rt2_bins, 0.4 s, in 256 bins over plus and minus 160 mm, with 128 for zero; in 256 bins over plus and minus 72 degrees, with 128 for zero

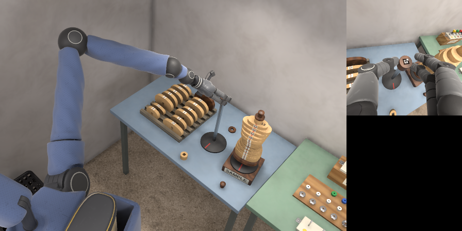R -378 -984 359, -67 -39 -63, -64 73 23, 32, tips 0 -24 177, 15 35 178, -15 24 182. Base. Camera -445 397 1645, 15 -67 -73, -96 -29 7

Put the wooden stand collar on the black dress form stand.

0 128 127 66 128 128 128 227 128 128 128 128 128 128 128 128 128 128 128 128
